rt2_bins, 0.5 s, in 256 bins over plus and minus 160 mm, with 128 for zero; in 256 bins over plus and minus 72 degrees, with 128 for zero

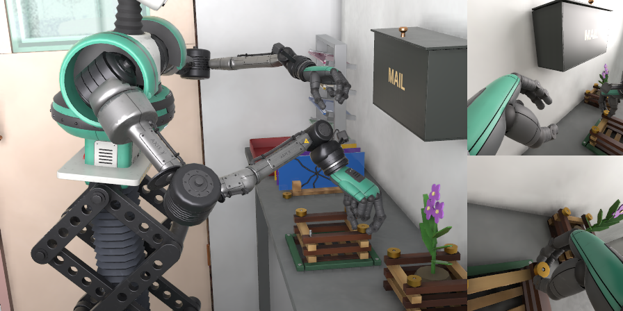R 565 -166 86, 0 0 -100, 88 -48 0, 19, tips 16 30 124, 24 63 125, 7 65 125, -10 41 57, -22 42 51. L 520 170 291, 11 -70 -71, -85 30 -43, 32, tips 15 -23 124, 24 -71 125, 6 -70 125, -10 -40 66, -21 -39 59. Base. Camera 402 -1432 641, -8 95 -29, 100 8 -4

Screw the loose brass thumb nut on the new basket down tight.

0 128 128 127 128 128 206 181 128 124 128 128 132 128 128 132 128 128 127 129 128 128 128 128 128 128 128 128 128 170 128 128 128 128 128 128 128 128 128 128 128 128 128 128 128 128 128 128
